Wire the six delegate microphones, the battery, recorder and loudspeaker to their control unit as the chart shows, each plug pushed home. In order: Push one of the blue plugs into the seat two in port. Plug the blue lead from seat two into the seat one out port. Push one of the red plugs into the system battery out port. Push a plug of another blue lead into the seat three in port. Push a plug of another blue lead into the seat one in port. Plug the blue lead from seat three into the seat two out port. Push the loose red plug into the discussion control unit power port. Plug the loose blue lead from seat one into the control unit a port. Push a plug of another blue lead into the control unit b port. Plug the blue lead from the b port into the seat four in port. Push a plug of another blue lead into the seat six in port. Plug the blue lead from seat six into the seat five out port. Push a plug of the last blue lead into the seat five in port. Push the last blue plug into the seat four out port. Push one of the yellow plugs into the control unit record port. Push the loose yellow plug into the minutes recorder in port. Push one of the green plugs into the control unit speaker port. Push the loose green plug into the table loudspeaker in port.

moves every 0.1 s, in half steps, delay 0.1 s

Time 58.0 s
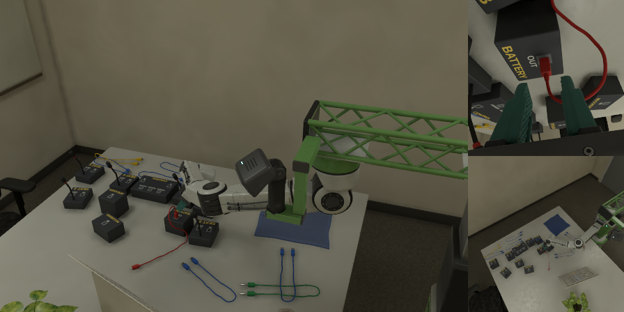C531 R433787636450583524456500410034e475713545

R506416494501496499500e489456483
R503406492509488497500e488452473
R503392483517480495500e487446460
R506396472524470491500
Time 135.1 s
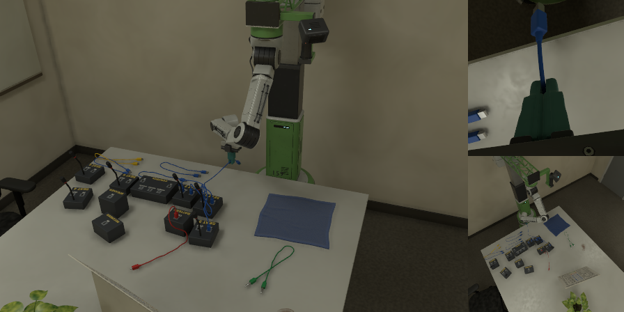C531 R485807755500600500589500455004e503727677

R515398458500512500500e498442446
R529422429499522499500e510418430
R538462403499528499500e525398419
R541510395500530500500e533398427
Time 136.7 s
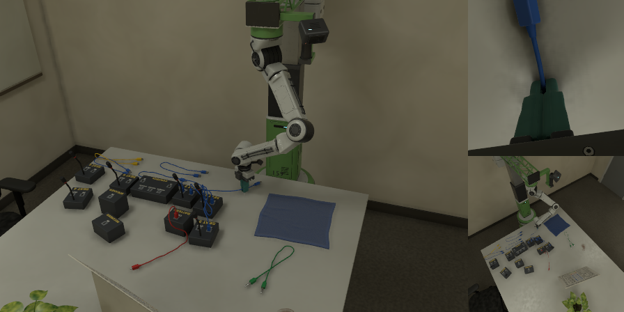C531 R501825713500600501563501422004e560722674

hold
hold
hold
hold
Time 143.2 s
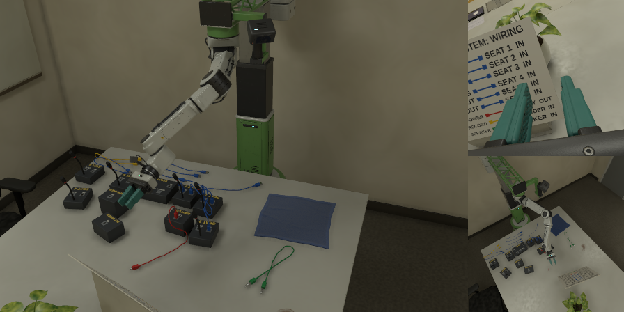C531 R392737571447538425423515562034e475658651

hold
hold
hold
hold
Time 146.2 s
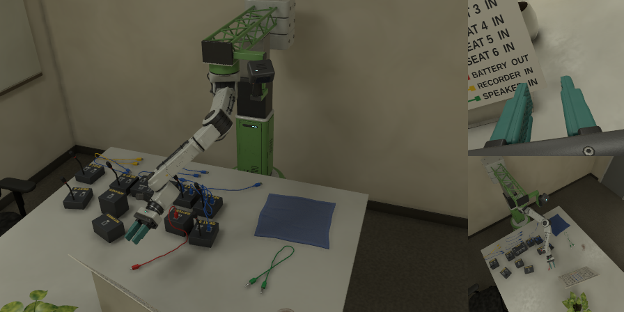C531 R392778572446538425423515562034e474699651

hold
R500496514507500499500
R501498530516500496500
R502528545521500493500e491476503
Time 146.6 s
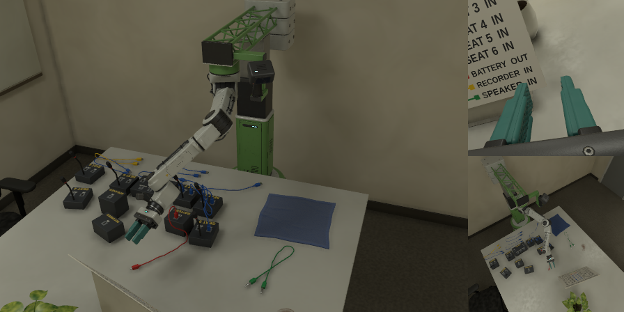C531 R392778573447540426423514562034e474698651

R503568552526500492500e492508500
R502592554527500494500e484530498
R500594547524498494500e480540500
R500598541521498493500e480548500
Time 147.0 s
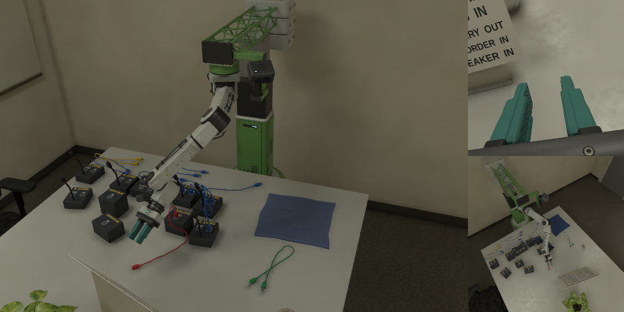C531 R392789583449555434424506564034e472697652

R503592535517498495500e483550502
R502576526513500496500e491552503
R500556514507500499500
R501530504
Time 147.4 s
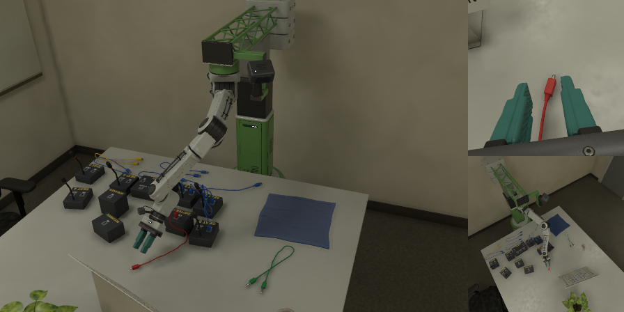C531 R392809590452565441423501564034e469708652

hold
R501500501501500499500
hold
R499498501500500500500
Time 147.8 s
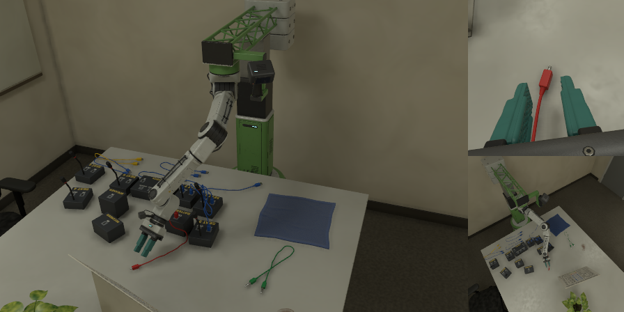C531 R393813591452566442423500563034e469711652

R500498500
hold
R497504497500500500506
R488524478
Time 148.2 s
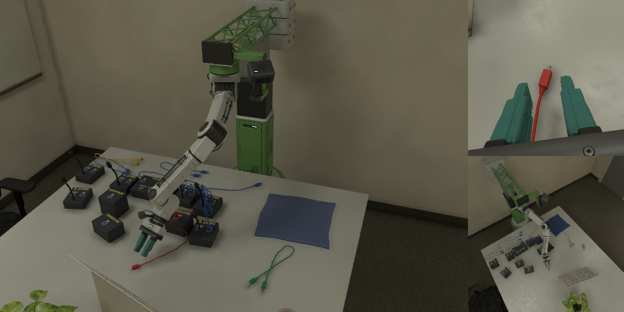C531 R392812591452566442423500563034e469711652

R477544464
R477544467
R484532480
R493520490
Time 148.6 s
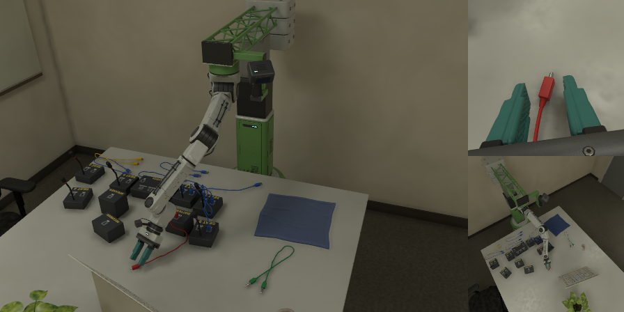C531 R389820585452566442423500564040e458718655

R497516497
hold
hold
R500502497
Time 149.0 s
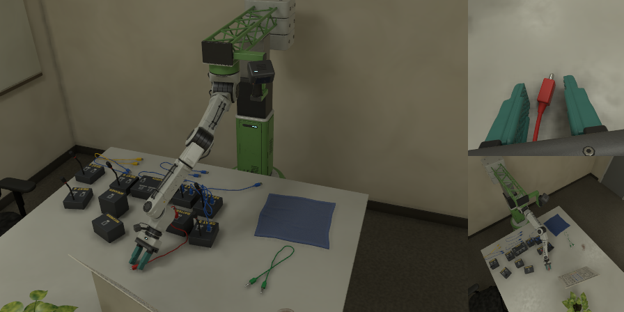C531 R388822584452566442423500564040e455721657

hold
hold
hold
hold
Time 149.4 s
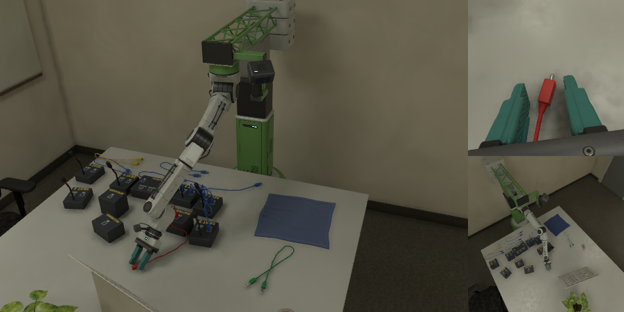C531 R388823583452566442423500564040e455722657

R511480514
R521460527
R526446530
R523452530
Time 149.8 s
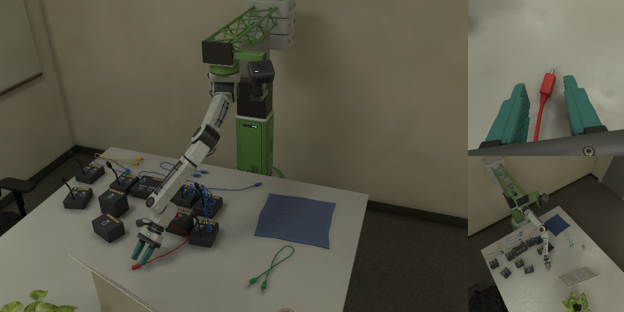C531 R391817587452566442423500563040e462718654

R515470519
R506488506
hold
hold
hold
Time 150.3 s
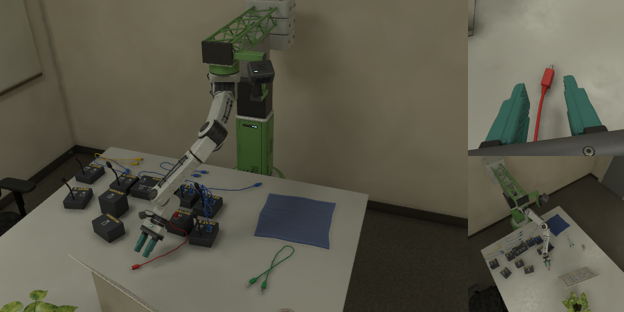C531 R393812590452566442423500563040e469711652

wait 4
R485524481
R470548465
R471548470
R484530480
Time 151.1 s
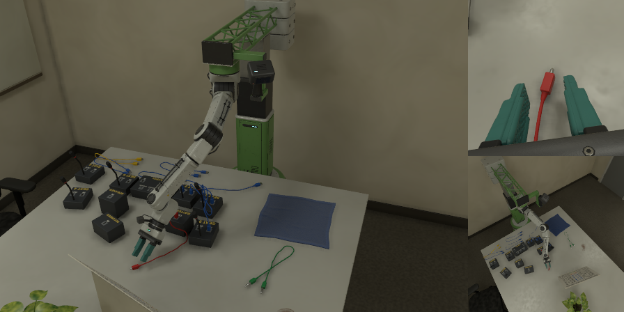C531 R391816588452566442423500564040e462716654

R495520489
R496516496
R499508499
hold
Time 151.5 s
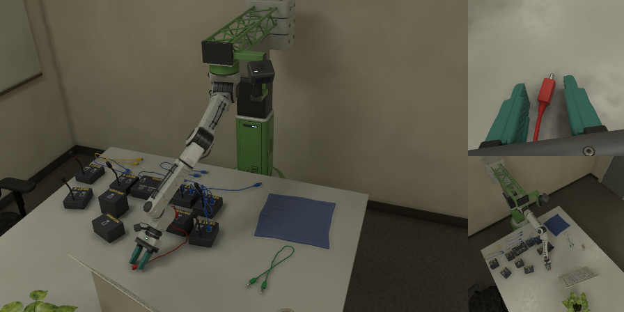C531 R388823584452566442423500564040e455722657

R499502499
hold
hold
hold
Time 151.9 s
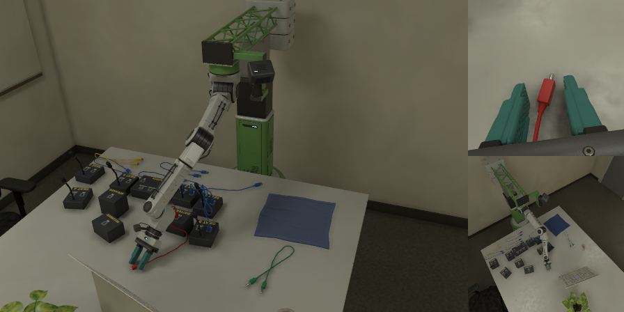C531 R388823584452566442423500563040e455722657

hold
R511480514
R521460527
R526446530
R523452530
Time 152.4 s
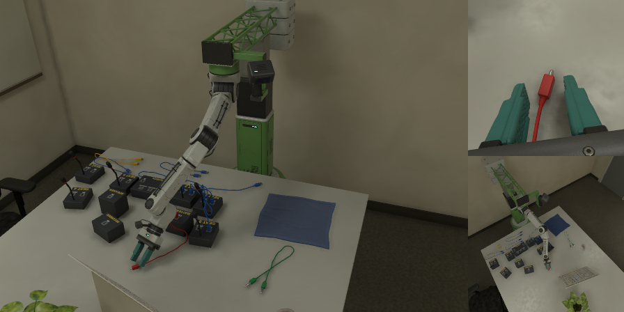C531 R390819586452566441423500563040e462718654

R515470519
hold
R499500501
hold
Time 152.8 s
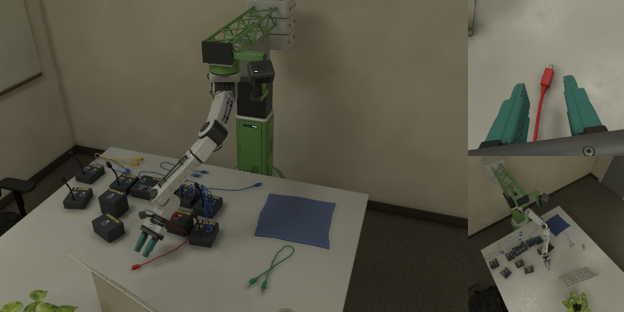C531 R393812591452566442423500563040e470711652

R497502497
R485524481
R473546465
R472546468500502500500
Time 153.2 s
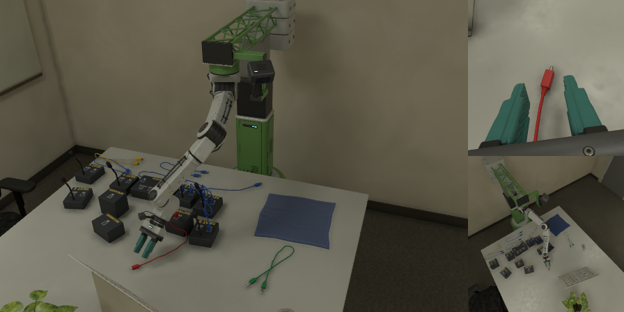C531 R393813590452566442423500564040e467713653

R484530480
R495520489
R497516497
hold
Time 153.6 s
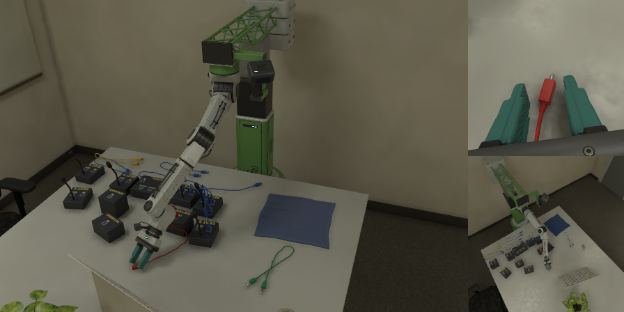C531 R388822584452566442423500564040e456721656

R500502500
hold
R500502500500500500460
hold
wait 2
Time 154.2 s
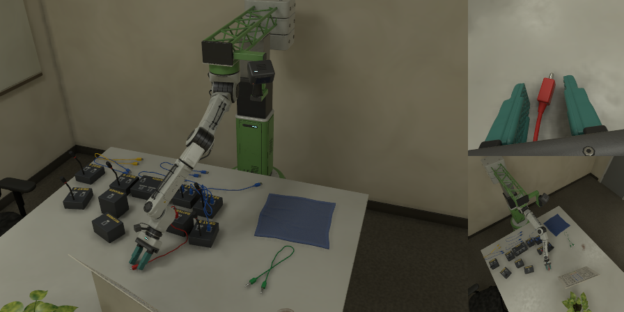C531 R388823584452566442423500564040e455722657

hold
hold
hold
hold
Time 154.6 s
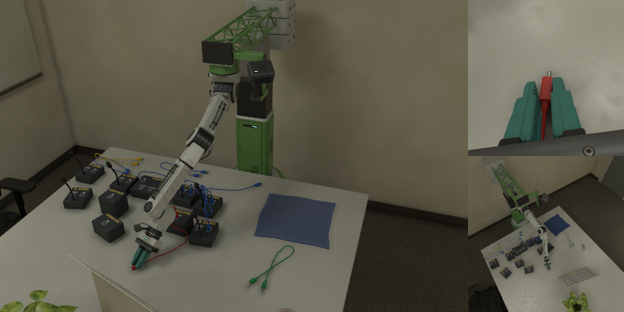C531 R388823584452565442423500564013e455722657

hold
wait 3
R494474508500496497500
R488442517499494493500e507442487
R481412532498490486500e513422485
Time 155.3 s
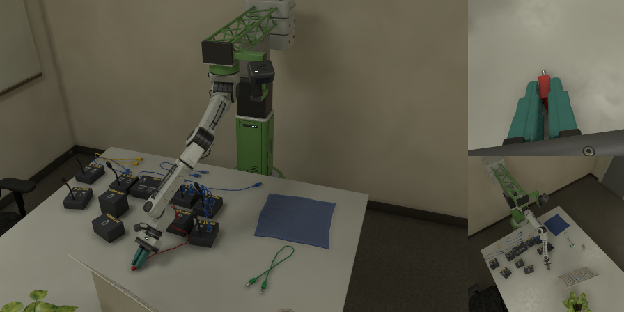C531 R387821584452566442423501564012e455720656

R478406552499486479500e516426488
R474412577505486470500
R481428596511488462500e500456497
R487446611517492457500e493474501
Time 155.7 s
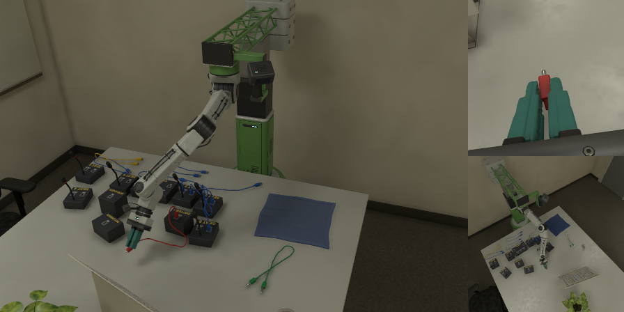C531 R383803595468572438418512556012e457703654

R500466619521496455500e467470509
R498478629525502454500
R505488633528504454500
R511494633532508456500
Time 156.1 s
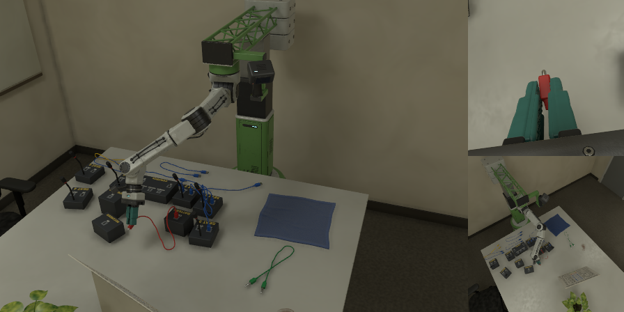C531 R382795616491584446422528556012e452697656

R514498636535512456500e456500517
R517502636536514457500e454506519
R518504635538516458500e459520517
R522506634541520461500e463530516
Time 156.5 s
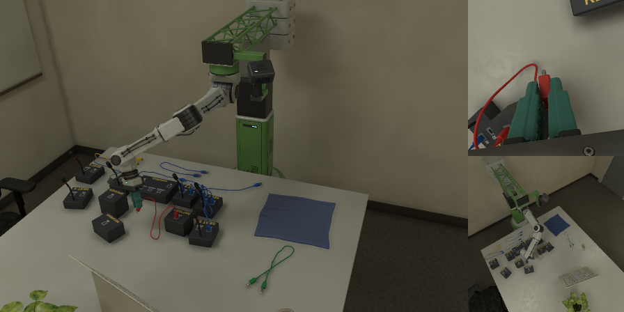C531 R385794648519593469439536571012e443696659

R524506629543522461500e461534517
R525506625543524461500e457540522
R525508617543524464500e463546522
R528514608543526467500e464552523
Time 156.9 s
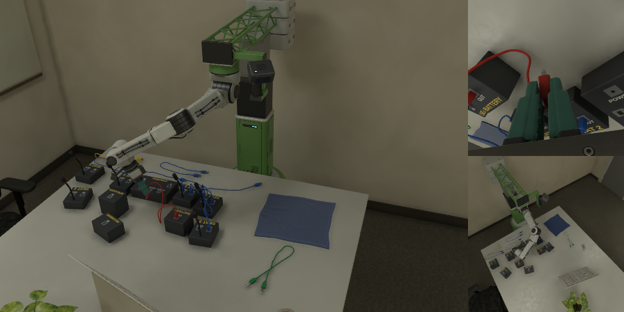C531 R389795675542590492461526588012e435703663

R527516598542524468500e467554526
R522524578535520475500e470554526
R516528554524516482500
R511518529514508489500
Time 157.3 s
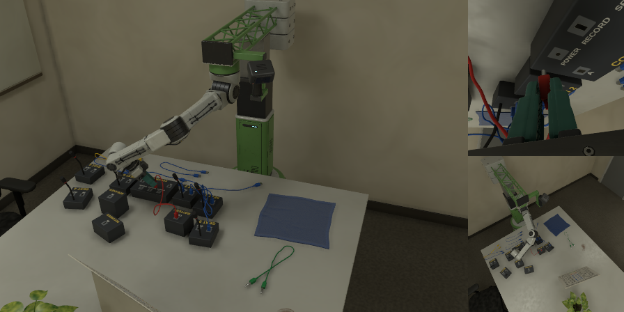C531 R395799695561579507481506598012e428714668

R504508510506502497500
hold
hold
hold
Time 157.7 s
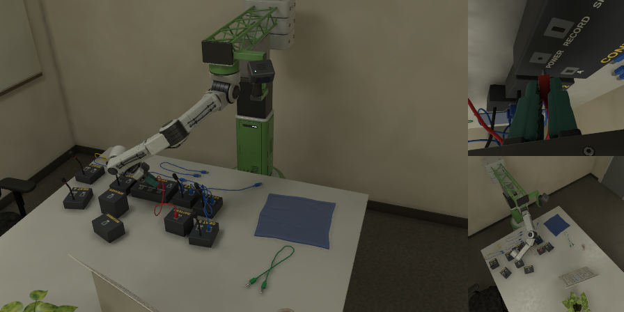C531 R396802699565576510485500599012e427718670

R500508497500500497500
R499516496500500494500
R500518497
R500514500
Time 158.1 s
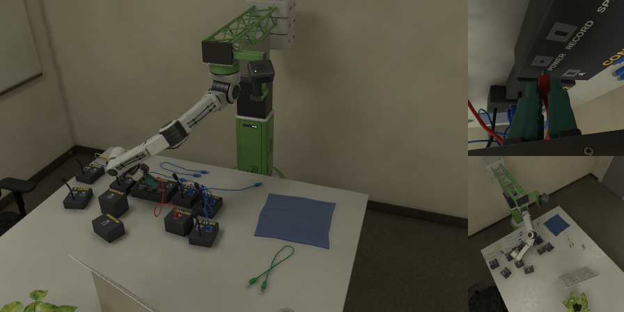C531 R396803698566574510485500599012e426720671

R500514500
R501514501
hold
hold
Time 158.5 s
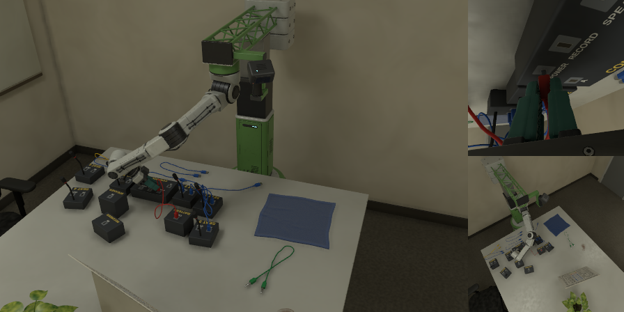C531 R396806698567574510485500599012e426722672

hold
R500508500
R500514500
R500516500
R503518500
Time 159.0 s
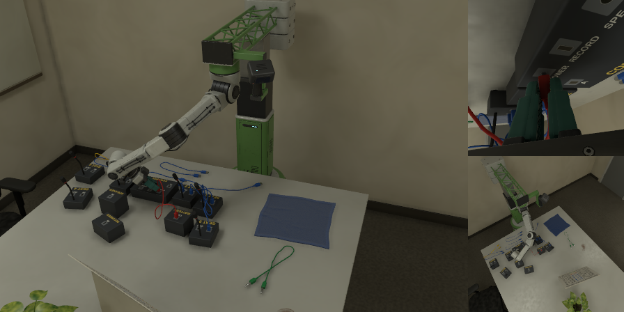C531 R396807698567573511485500599012e425723672

hold
hold
R500504500
R499500499499500501522
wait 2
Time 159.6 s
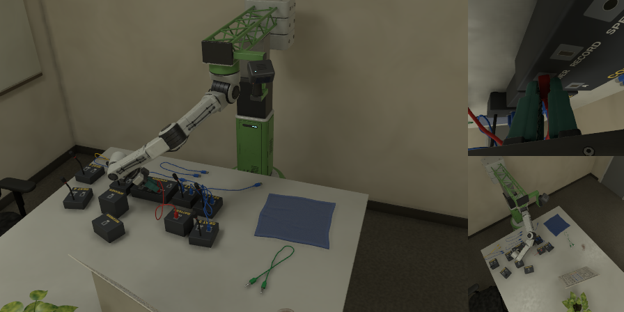C531 R396808698567574510485500599012e425723673

hold
hold
hold
hold
